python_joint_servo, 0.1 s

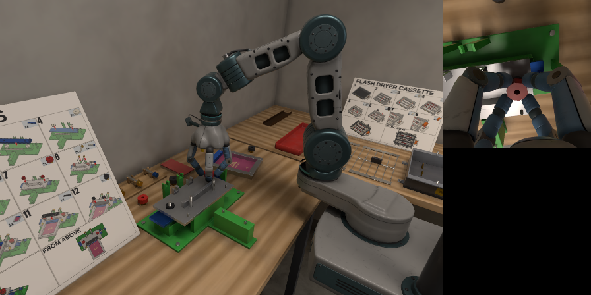R joints 9 -30 6 121 0 54 166, 516 90 104, 0 0 -100, -81 -59 0, 28, tips 0 -23 158, 24 0 157, 0 24 157, -24 0 158. Torso joints 586. Base. Camera 78 683 551, 50 -75 -44, -82 -57 5
arm.servo_j([0.152, -0.523, 0.098, 2.103, -0.005, 0.943, 2.889])
arm.gripper.move(0.028)
arm.move_thumb(0.000, -0.023, 0.158)
arm.move_index(0.024, 0.000, 0.157)
arm.move_middle(0.000, 0.024, 0.157)
arm.move_ring(-0.024, 0.000, 0.158)
torso.move(0.586)
base.move(0.000, 0.000, 0.000)

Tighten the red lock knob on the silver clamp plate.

arm.servo_j([0.152, -0.524, 0.098, 2.104, -0.004, 0.942, 2.889])
arm.gripper.move(0.036)
arm.move_thumb(0.000, -0.028, 0.158)
arm.move_index(0.028, 0.000, 0.157)
arm.move_middle(0.000, 0.029, 0.157)
arm.move_ring(-0.029, 0.000, 0.158)
